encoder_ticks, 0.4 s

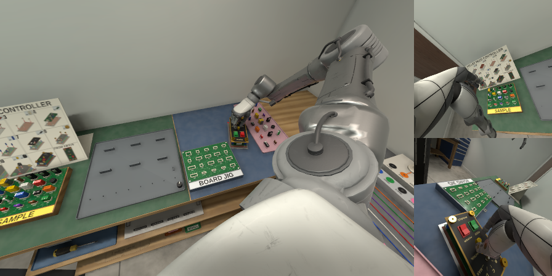R joints 66 92 -120 79 -8 56 49, 463 -555 75, 1 4 -100, 22 97 4, 8, tips 16 33 134, 17 68 135, 7 47 75, -11 44 68. L joints 51 73 -16 127 73 -99 54, 579 344 417, 0 0 -100, -100 0 0, 104, tips 9 10 133, 25 -112 135, 6 -113 135, -11 -113 131. Torso joints 826. Base. Head -39 48. Camera 116 -51 642, 51 -42 -75, -63 -77 0
2800,3096,681,2944,1961,2684,2603,8,16,33,134,17,68,135,7,47,75,-11,44,68,2632,2884,1863,3489,2877,920,2662,104,9,10,133,25,-112,135,6,-113,135,-11,-113,131,826,0,0,2048,1601,2598

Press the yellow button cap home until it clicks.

2800,3103,687,2941,1970,2703,2599,8,16,33,134,17,68,135,7,47,80,-11,43,70,2632,2884,1863,3489,2877,920,2662,104,9,10,133,25,-112,135,6,-113,135,-11,-113,131,826,0,0,2048,1602,2598
